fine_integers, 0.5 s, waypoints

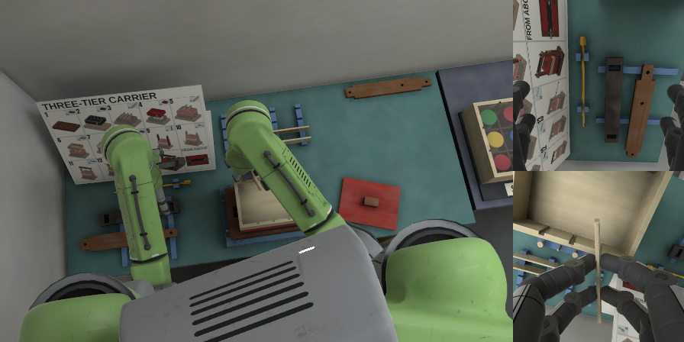R 378 -15 234, 1 2 -100, -34 94 2, 0, tips 18 -8 146, 18 8 146, -18 8 146, -18 -8 146. L 391 210 173, 0 0 -100, -100 0 0, 126, tips 18 74 147, 18 -74 147, -18 -74 147, -18 74 147. Base. Camera 94 4 1235, 26 -3 -96, -15 -99 -1
37807,-1497,23408,-5371,30857,303,0,1838,-764,14615,1842,781,14617,-1842,774,14619,-1842,-772,14631,39121,21013,17321,-22240,22177,6,12610,1842,7399,14658,1842,-7401,14657,-1842,-7401,14657,-1842,7405,14655,0,0,0

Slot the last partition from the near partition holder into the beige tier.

31126,-1684,23150,22,31420,381,14,1838,190,14151,1842,-602,13961,-1842,-691,13870,-1842,653,13945,39104,20980,17313,-22233,22171,20,12610,1842,7400,14657,1842,-7408,14653,-1842,-7408,14653,-1842,7408,14653,2,3,1
